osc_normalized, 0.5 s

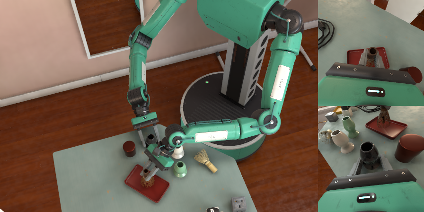R 698 12 17, 47 73 -49, 85 -53 0, 55. L 852 116 84, 77 -13 -63, -17 -99 -1, 20. Camera 1274 614 1599, -39 -37 -84, -63 78 -4

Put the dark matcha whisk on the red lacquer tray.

[0.000, 0.000, 0.000, 0.000, 0.000, 0.000, 0.07, 0.000, 0.001, -0.089, 0.000, 0.000, 0.000, 1.00]
